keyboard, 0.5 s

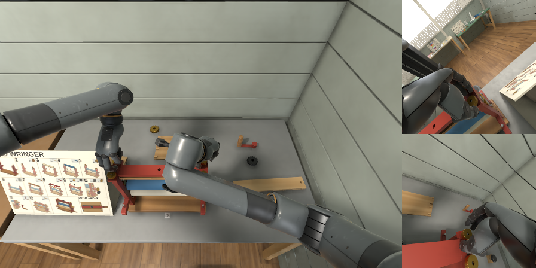R 7 562 352, 0 100 0, 56 0 83, 35, tips 17 20 124, 26 73 125, 6 72 124, -13 40 66. L -293 558 349, 0 100 0, 9 0 100, 36, tips 17 -21 124, 26 -72 125, 6 -74 125, -13 -40 66. Base. Head 0 50. Camera 850, 0 77 64, 100 0 0

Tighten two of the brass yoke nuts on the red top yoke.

R> a1 r1 q39 x1 L> a1 r2 s2 q38 x1 middle 0 2 0 ring 0 0 1
